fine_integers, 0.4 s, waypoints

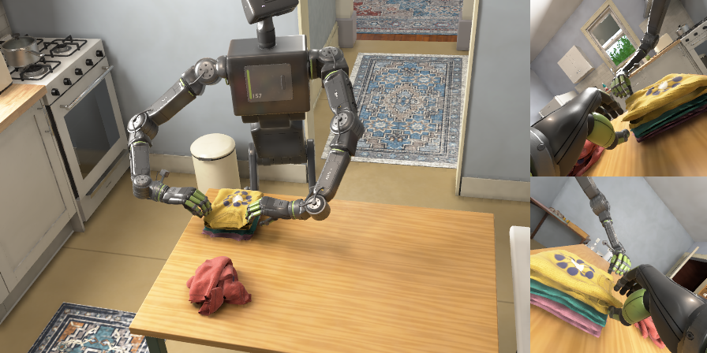R 467 -232 87, 18 61 -77, 21 74 64, 31, tips 15 24 125, 21 69 126, 4 69 125, -13 70 121, -28 72 110. L 521 -48 89, -14 -64 -75, 13 74 -66, 30, tips 15 -24 124, 21 -69 125, 4 -70 125, -12 -70 121, -27 -72 109. Base. Camera 2115 161 1352, -82 -9 -56, -4 100 -9
46729,-23158,8741,3973,28414,10198,3066,1543,2379,12456,2087,6942,12555,366,6947,12541,-1284,6998,12133,-2754,7178,10968,52069,-4835,8860,-2702,-28488,10643,3008,1521,-2426,12424,2107,-6909,12538,407,-6958,12534,-1242,-7002,12131,-2723,-7157,10935,0,0,0

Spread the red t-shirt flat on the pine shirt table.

45370,-29188,10691,4291,28644,9499,3071,1542,2391,12456,2086,6953,12568,363,6984,12484,-1288,7004,12130,-2750,7185,10965,53475,470,10945,-2549,-28836,9896,3036,1519,-2438,12424,2109,-6902,12540,410,-6950,12537,-1239,-7009,12128,-2715,-7164,10932,-2,2,-2
